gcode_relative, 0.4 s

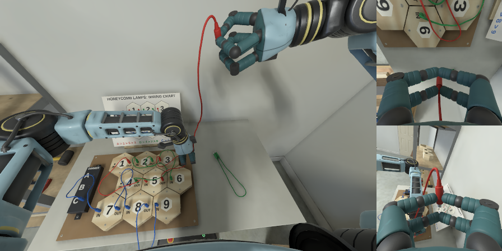R 425 -87 580, 28 91 -30, 94 -20 29, 5, tips 18 -10 109, 19 11 108, -19 5 107, -19 -5 107. L 396 -37 189, 3 -25 -97, 100 0 3, 0, tips 19 4 109, 19 -6 110, -19 -9 109, -19 9 109. Base. Head -5 48. Camera 132 -8 671, 67 -6 -74, -9 -100 0

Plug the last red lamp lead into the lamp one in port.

T1 G91 G1 X0.8 Y13.0 Z-22.3 A0.0 B0.0 C1.5 S0.0
T2 G91 G1 X1.3 Y22.6 Z2.6 A0.1 B0.3 C4.4 S0.0
